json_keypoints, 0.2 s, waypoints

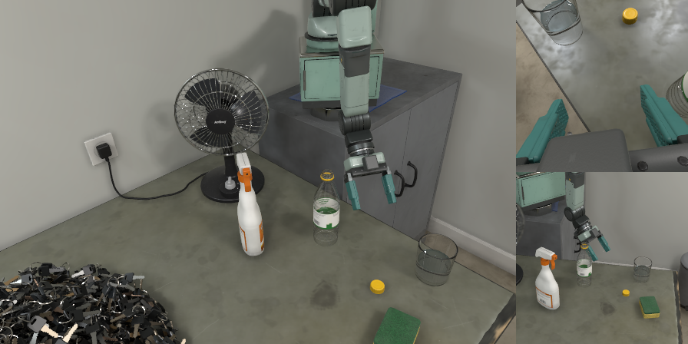R 495 54 87, 67 19 -72, 29 -96 2, 87. Camera 1292 -131 716, -83 -11 -55, -8 99 -8
{"arm": {"points": [415.3, 31.9, 173.5, 480.2, 105.5, 86.1, 510.7, 2.9, 88.1]}}

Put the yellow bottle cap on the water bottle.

{"arm": {"points": [481.5, 45.3, 185.1, 528.7, 117.9, 87.7, 566.3, 23.5, 88.6]}}
